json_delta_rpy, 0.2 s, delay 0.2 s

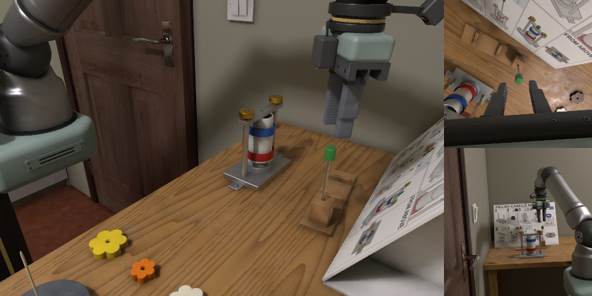R 178 -637 180, 0 1 -100, -76 -65 0, 34. Camera -245 -762 349, 70 55 -46, 61 -79 0

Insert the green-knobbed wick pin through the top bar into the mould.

{"arm": {"position": {"x": -2.0, "y": 1.1, "z": -13.7}, "rotation": {"roll": -0.4, "pitch": -0.8, "yaw": 0.0}}}
